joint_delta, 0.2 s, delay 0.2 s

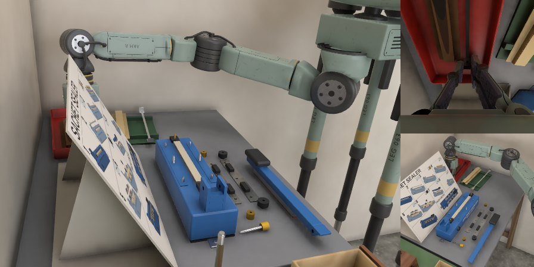R joints 57 97 -89 61 -77 93 101, 810 -262 786, 0 13 -99, -99 12 1, 15. Torso joints 540. Base. Camera 986 619 1201, -47 -79 -40, -87 48 7

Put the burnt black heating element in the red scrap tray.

R500500500500500500500515
